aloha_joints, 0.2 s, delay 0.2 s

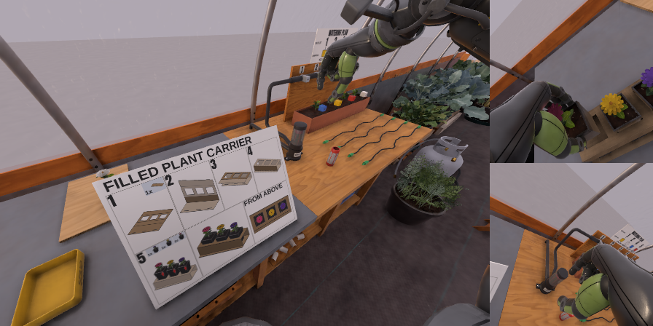R joints 141 63 -102 106 -93 79 -137, 477 -297 1158, 24 0 -97, 97 0 24, 25, tips 15 20 124, 15 75 125, 6 44 74, -10 40 66, -22 39 60. L joints 100 135 -78 97 93 -74 -13, 133 680 934, 1 0 -100, -90 -44 -1, 50, tips 15 -14 124, 21 -79 125, 4 -79 125, -13 -79 121, -28 -76 109. Torso joints 305. Base. Camera 102 -17 1285, 75 -16 -64, -21 -98 0
[1.753, 2.357, -1.358, 1.701, 1.626, -1.289, -0.224, 0.52, 0.015, -0.014, 0.124, 0.021, -0.079, 0.125, 0.004, -0.079, 0.125, -0.013, -0.079, 0.121, -0.028, -0.076, 0.109, 2.463, 1.106, -1.779, 1.851, -1.627, 1.374, -2.397, 0.26, 0.015, 0.020, 0.124, 0.015, 0.075, 0.125, 0.006, 0.044, 0.074, -0.010, 0.040, 0.066, -0.022, 0.039, 0.060, 0.305, 0.000, 0.000, 0.000]

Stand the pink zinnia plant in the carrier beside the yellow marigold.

[1.808, 2.402, -1.527, 1.718, 1.588, -1.173, -0.272, 0.36, 0.016, -0.043, 0.117, 0.021, -0.063, 0.122, 0.004, -0.070, 0.123, -0.013, -0.075, 0.121, -0.028, -0.076, 0.109, 2.463, 1.107, -1.779, 1.851, -1.627, 1.374, -2.397, 0.26, 0.015, 0.020, 0.124, 0.015, 0.074, 0.125, 0.006, 0.044, 0.074, -0.010, 0.040, 0.066, -0.021, 0.039, 0.059, 0.305, 0.000, 0.000, 0.000]
